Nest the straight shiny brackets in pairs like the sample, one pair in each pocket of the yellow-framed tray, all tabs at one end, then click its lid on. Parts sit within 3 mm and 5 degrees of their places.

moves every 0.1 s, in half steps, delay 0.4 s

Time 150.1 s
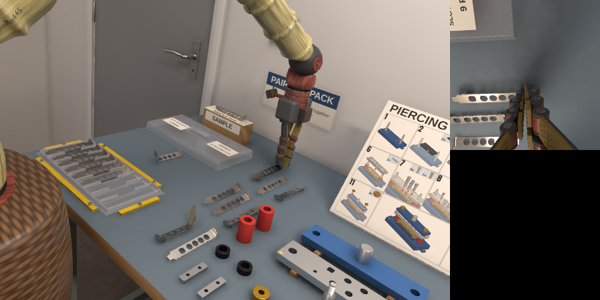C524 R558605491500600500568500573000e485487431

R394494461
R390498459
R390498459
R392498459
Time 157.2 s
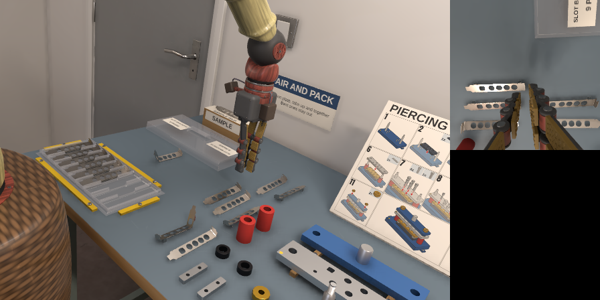C524 R529597457500600500568500574013e466457411

R496530496
R498516498
hold
R498500498
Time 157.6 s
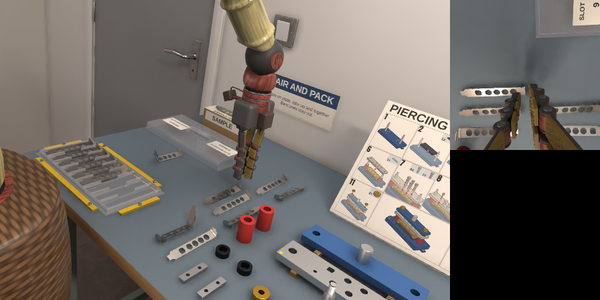C524 R528603458500600500568500574013e468460413

R500498498502500500487
hold
hold
R498496500
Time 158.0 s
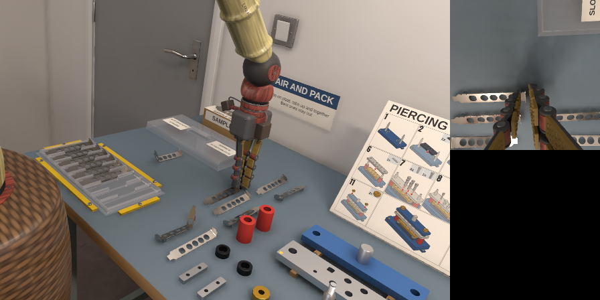C524 R528608457500600500568500574013e470463414

hold
hold
hold
hold
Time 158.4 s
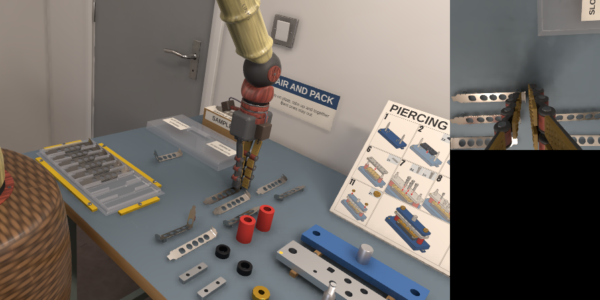C524 R528609457500600500568500574008e470463413

hold
hold
R498484498
R496466498
